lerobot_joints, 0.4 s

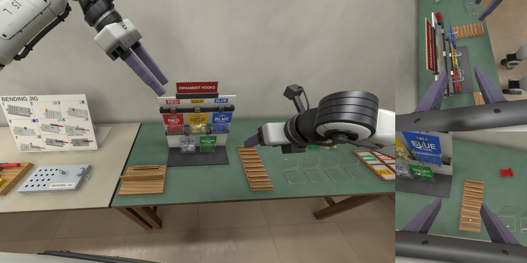R joints 74 52 -68 131 -119 91 64, 466 -172 1011, 51 8 -86, 16 -99 0, 87. L joints 99 44 -69 81 -67 93 -36, 524 164 1174, 9 -51 -86, -99 -17 -1, 60. Torso joints 386. Base. Head 7 45. Camera 151 10 1358, 71 8 -70, 12 -99 0
{"right_j1.pos": 74.4, "right_j2.pos": 51.6, "right_j3.pos": -67.6, "right_j4.pos": 130.8, "right_j5.pos": -119.3, "right_j6.pos": 91.1, "right_j7.pos": 64.0, "right_grip.pos": 68, "left_j1.pos": 99.2, "left_j2.pos": 44.5, "left_j3.pos": -69.2, "left_j4.pos": 81.2, "left_j5.pos": -67.4, "left_j6.pos": 93.1, "left_j7.pos": -36.4, "left_grip.pos": 47, "t1.pos": 385.6, "forward.pos": 0.0, "left.pos": 0.0, "turn_left.pos": 0.0, "pan.pos": 6.7, "tilt.pos": 44.6}

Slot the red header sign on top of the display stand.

{"right_j1.pos": 74.4, "right_j2.pos": 51.6, "right_j3.pos": -67.6, "right_j4.pos": 130.8, "right_j5.pos": -119.3, "right_j6.pos": 91.2, "right_j7.pos": 64.1, "right_grip.pos": 68, "left_j1.pos": 98.8, "left_j2.pos": 47.6, "left_j3.pos": -68.4, "left_j4.pos": 84.9, "left_j5.pos": -66.2, "left_j6.pos": 93.8, "left_j7.pos": -35.5, "left_grip.pos": 47, "t1.pos": 385.6, "forward.pos": 0.0, "left.pos": 0.0, "turn_left.pos": 0.0, "pan.pos": 6.7, "tilt.pos": 44.6}
